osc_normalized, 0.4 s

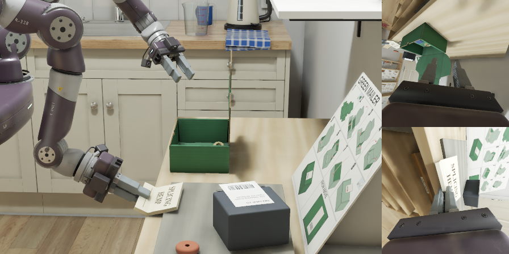R 448 -106 816, 90 -3 -44, 44 -2 90, 8. L 496 434 967, 56 -55 -62, 70 72 0, 40. Base. Camera 647 -1384 1380, -7 95 -30, 100 7 -1

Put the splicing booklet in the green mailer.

[-0.034, 0.002, 0.130, -0.007, -0.028, 0.030, 1.00, 0.003, 0.000, -0.001, 0.000, 0.000, 0.000, 0.14, 0.000, 0.000, 0.000]
